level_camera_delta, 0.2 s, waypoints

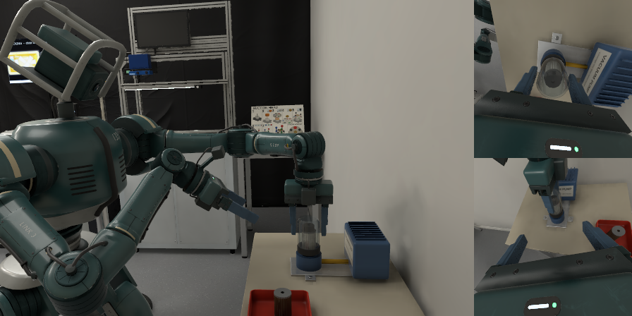R 8 288 829, 80 58 18, 22 0 -98, 110. L 159 356 853, 0 100 0, 98 0 -18, 60. Base. Camera 457, -1 20 98, 100 4 0

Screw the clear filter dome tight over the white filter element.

R500500500 L500500500500500500460
